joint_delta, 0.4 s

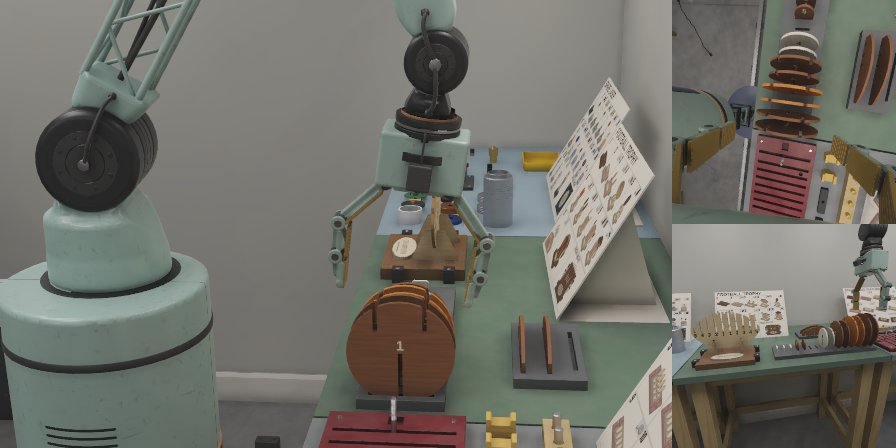R joints 85 26 142 6 20 -90, 81 -413 161, 2 15 -99, -1 -99 -15, 170. Torso joints 230. Base. Camera -1321 -517 700, 95 13 -29, 13 -99 -3

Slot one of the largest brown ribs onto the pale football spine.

R490603525514370493500 B500500500
